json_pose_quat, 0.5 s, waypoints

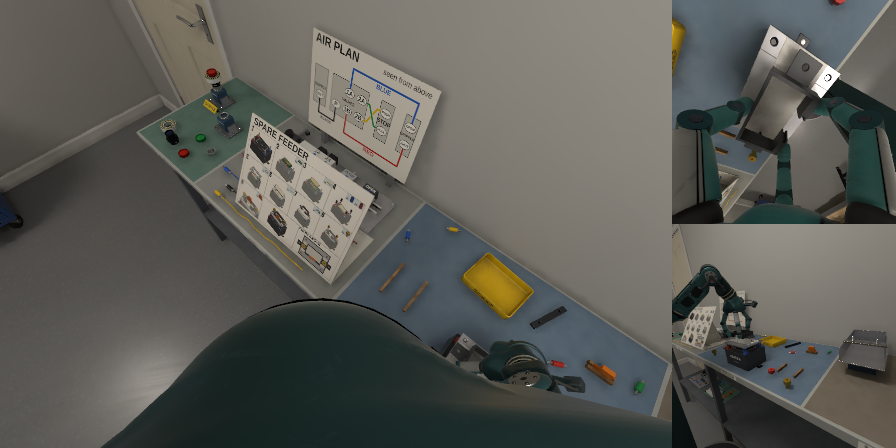R 106 -310 1010, 0 1 -100, -62 78 1, 74, tips 0 -48 152, 39 22 152, -38 22 152. Base. Camera 97 -10 1688, 51 -8 -86, -16 -99 0
{"arm": {"position": [0.106, -0.310, 1.010], "rotation": [0.000, 0.331, -0.944, -0.005], "gripper": 0.074, "thumb": [0.000, -0.048, 0.152], "index": [0.039, 0.022, 0.152], "middle": [-0.038, 0.022, 0.152]}, "base": [0.000, 0.000, 0.000]}

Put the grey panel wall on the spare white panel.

{"arm": {"position": [0.102, -0.310, 0.996], "rotation": [0.000, 0.335, -0.942, -0.005], "gripper": 0.059, "thumb": [0.000, -0.039, 0.151], "index": [0.035, 0.015, 0.151], "middle": [-0.037, 0.016, 0.151]}}
